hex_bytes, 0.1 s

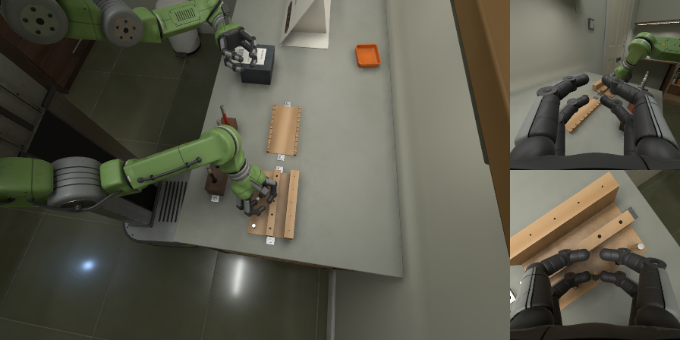R -8 690 167, 36 87 -32, -66 0 -75, 12, tips 18 -14 131, 18 14 130, -18 14 131, -18 -14 131. L -52 527 551, 44 0 -90, -90 0 -44, 18, tips 18 17 147, 18 -17 147, -18 -17 147, -18 17 146. Base. Camera 716, -4 93 37, 100 5 0

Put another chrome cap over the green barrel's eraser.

800800800800800800F5A8008268008007D88018007D8801800828801800800800800800800DD0800800800800800800800800800800800800800800800
